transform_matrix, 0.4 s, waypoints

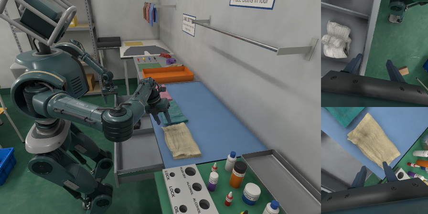R 501 -151 946, 35 -6 -93, 79 -51 33, 47. L 229 427 770, 0 -1 -100, -100 0 0, 71. Base. Camera 327 -861 1472, 18 83 -52, 98 -22 0
right matrix: 0.501 0.792 0.350 0.501 0.855 -0.514 -0.062 -0.151 0.131 0.330 -0.935 0.946; gripper: 0.047
left matrix: -0.003 -1.000 0.000 0.229 -1.000 0.003 -0.009 0.427 0.009 0.000 -1.000 0.770; gripper: 0.071
base: 0.000 0.000 0.000

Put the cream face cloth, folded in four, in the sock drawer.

right matrix: 0.721 0.650 0.242 0.525 0.684 -0.722 -0.100 -0.149 0.109 0.238 -0.965 0.928; gripper: 0.070
left matrix: 0.276 -0.960 0.054 0.308 -0.961 -0.276 0.004 0.424 0.011 -0.053 -0.999 0.868; gripper: 0.070
